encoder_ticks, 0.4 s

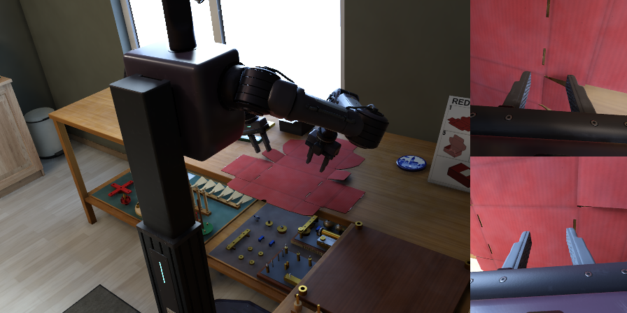R joints 52 44 -69 91 -69 -11 125, 492 -131 852, 0 34 -94, 1 -94 -34, 48. L joints 68 42 -93 93 -57 -4 -44, 491 106 852, 0 -35 -94, -1 94 -35, 48. Torso joints 798. Base. Camera -709 -894 1723, 63 60 -49, 64 -76 -12
2642,2547,1258,3079,1269,1918,3467,48,2827,2530,993,3101,1398,2007,1544,48,798,0,0,2048

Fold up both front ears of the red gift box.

2587,2635,1224,3253,1261,1807,3556,48,2803,2598,948,3266,1374,1869,1624,48,798,0,0,2048
